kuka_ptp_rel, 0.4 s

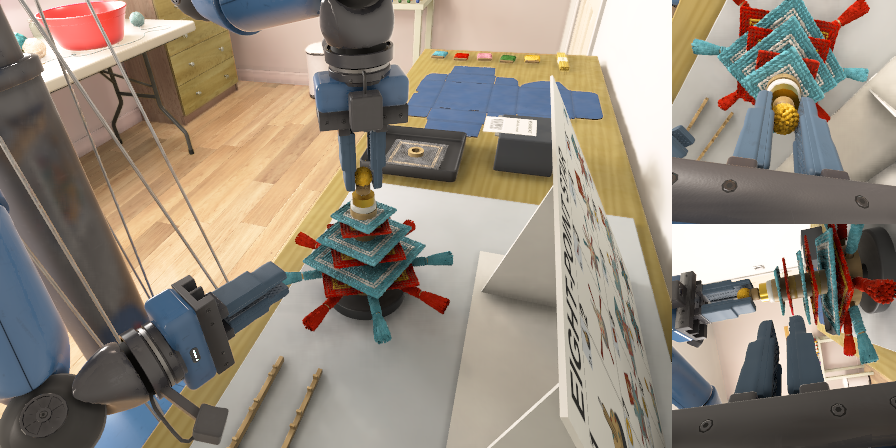R joints 32 6 55 88 -93 151, 470 -196 139, 47 88 0, 0 0 -100, 12. L joints -31 30 74 0 -103 -35, 535 -55 200, 1 0 -100, 91 41 1, 21. Torso joints 816. Base. Camera 664 -502 473, -28 75 -59, 95 31 -6

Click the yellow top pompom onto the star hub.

R: PTP_REL {A1 -0.08, A2 0.28, A3 -0.44, A4 0.01, A5 0.09, A6 -0.06}
L: PTP_REL {A1 0.11, A2 0.05, A3 -1.65, A4 0.03, A5 1.52, A6 -0.10}
L: GRIP(0.8)
